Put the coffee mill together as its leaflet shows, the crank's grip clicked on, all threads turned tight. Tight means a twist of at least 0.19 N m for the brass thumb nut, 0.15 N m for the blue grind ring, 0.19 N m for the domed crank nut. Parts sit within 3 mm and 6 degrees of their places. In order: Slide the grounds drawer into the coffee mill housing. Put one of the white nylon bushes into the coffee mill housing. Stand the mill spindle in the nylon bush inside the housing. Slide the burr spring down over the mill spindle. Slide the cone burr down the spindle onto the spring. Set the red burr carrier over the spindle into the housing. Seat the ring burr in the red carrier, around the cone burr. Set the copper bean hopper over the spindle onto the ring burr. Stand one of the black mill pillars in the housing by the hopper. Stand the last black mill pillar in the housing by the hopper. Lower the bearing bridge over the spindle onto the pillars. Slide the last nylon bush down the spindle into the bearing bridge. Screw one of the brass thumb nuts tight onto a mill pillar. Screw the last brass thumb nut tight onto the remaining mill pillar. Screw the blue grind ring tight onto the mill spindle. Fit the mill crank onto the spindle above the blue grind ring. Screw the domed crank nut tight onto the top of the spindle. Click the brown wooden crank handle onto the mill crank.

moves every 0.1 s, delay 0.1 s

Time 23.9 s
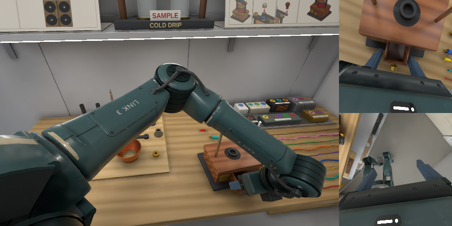C535 R597547239501600500582499442110e607505165 L556616319490588546598500520068e500539327 E535535

L503501485
L502500491
L501500496
hold
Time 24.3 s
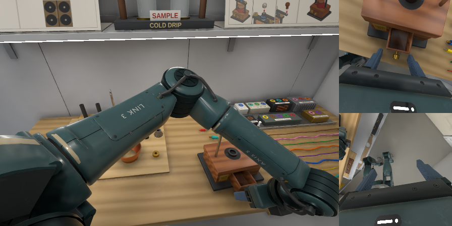C535 R597547239501600500582499442110e607505165 L557616312490588546598500520068e504540324 E535535

hold
hold
L500500500500500500460
L500500500500500500460
L500500500500500500460
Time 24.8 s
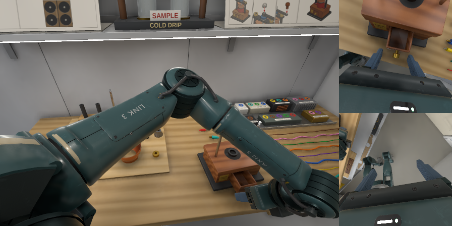C535 R597547239501600500582499442110e607505165 L557616312490588546598500520063e504540324 E535535

L500500500500500500467
hold
hold
hold
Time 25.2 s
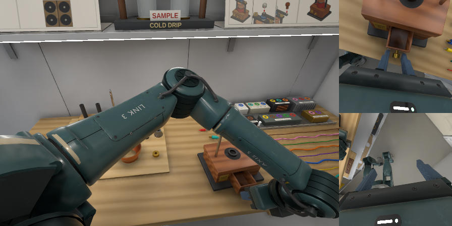C535 R597547239501600500582499442110e607505165 L557616312490588546598500520027e504540324 E535535

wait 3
L500500502
L499499504
L498499508
L498500512
